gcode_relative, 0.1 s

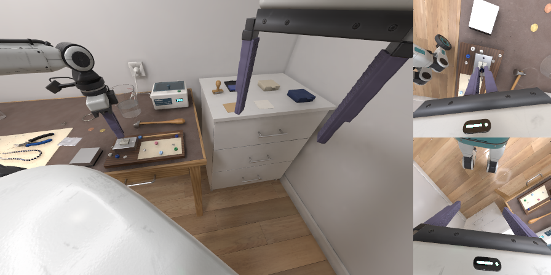R 369 51 309, 0 0 -100, 0 100 0, 128. L 281 541 96, 0 0 -100, 46 89 0, 14. Camera 139 46 450, 60 40 -69, 55 -83 0

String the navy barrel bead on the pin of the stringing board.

T2 G91 G1 X-0.1 Y0.0 Z-6.1 A0.0 B0.0 C0.0 S9.7
